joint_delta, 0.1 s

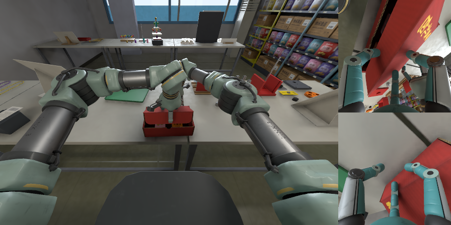R joints 91 5 -91 43 -110 94 3, 667 -15 68, 8 22 -97, -99 -10 -10, 52, tips 0 -34 147, 30 17 147, -29 17 147. L joints 96 13 -85 103 -144 117 112, 520 -3 139, 37 2 -93, 42 89 18, 63, tips 0 38 146, 39 -22 147, -33 -17 146. Torso joints 248. Base. Head 0 42. Camera 110 0 510, 73 0 -68, 0 -100 0

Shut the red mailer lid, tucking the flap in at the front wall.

R500506500516498498510501t500500500i500500500m500502500 L491504492529478494521484t500495499i493504499m505501500 B500500500
